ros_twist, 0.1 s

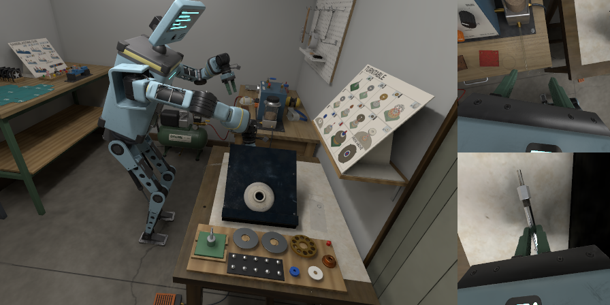R 610 -229 55, 18 -14 -97, 10 -98 16, 12. L 483 272 281, 38 -19 -91, -42 -91 1, 65. Base. Camera 471 -1318 756, 1 86 -51, 100 3 8

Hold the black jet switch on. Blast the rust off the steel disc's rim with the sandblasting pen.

right_twist: {linear: {x: 0.031, y: -0.029, z: -0.127}, angular: {x: 0.00, y: 0.00, z: 0.00}}
right_gripper: {position: 0.007}
left_twist: {linear: {x: 0.000, y: 0.000, z: 0.000}, angular: {x: 0.00, y: 0.00, z: 0.00}}
left_gripper: {position: 0.065}
cmd_vel: {linear: {x: 0.000, y: 0.000}, angular: {z: 0.00}}
